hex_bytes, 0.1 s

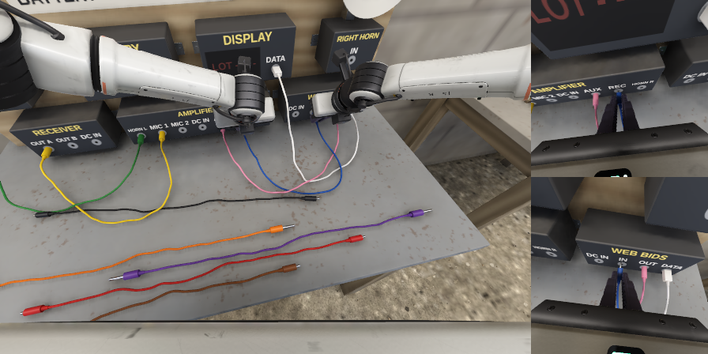R 155 421 532, -13 78 62, 98 0 21, 11. L -67 418 492, -14 77 62, 98 0 21, 11. Base. Head 0 54. Camera 479, 0 80 59, 100 0 0

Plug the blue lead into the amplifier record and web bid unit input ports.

7FB8177FE800800800FFB800800800800800800FF0800800800800800
